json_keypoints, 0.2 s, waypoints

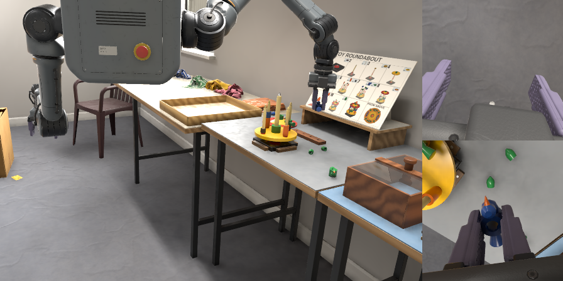R 151 -673 989, 0 0 -100, -25 -97 0, 23. L 479 454 754, 21 11 -97, 1 -99 -11, 94. Base. Camera -1173 -177 1300, 94 -7 -32, -6 -100 4
{"right": {"points": [150.6, -673.1, 1109.1, 156.2, -652.5, 989.0, 145.3, -694.0, 989.1]}, "left": {"points": [453.5, 440.4, 870.8, 479.6, 397.3, 747.9, 478.3, 510.5, 760.7]}, "base": [0.0, 0.0, 0.000]}

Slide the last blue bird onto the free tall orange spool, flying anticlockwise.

{"right": {"points": [156.3, -660.1, 1120.1, 160.5, -650.9, 1000.1, 152.3, -669.7, 1000.1]}, "left": {"points": [453.5, 440.4, 870.8, 479.7, 397.2, 748.0, 478.3, 510.5, 760.7]}, "base": [0.0, 0.1, 0.000]}
